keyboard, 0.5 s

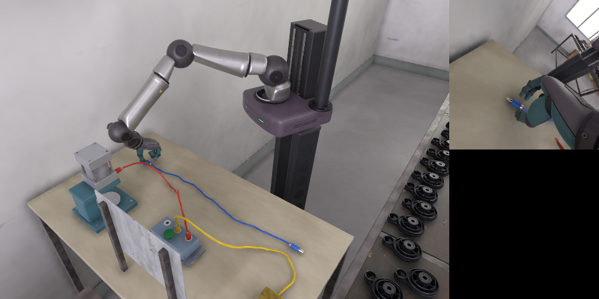R -319 831 1040, -4 100 3, 64 0 77, 30, tips 15 24 124, 24 69 125, 6 69 126, -10 40 66, -21 39 60. Base. Camera 861, -1 60 80, 100 1 0

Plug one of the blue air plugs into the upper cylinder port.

> f10 x1 thumb -1 2 0 index 0 -3 0 middle 0 -3 0
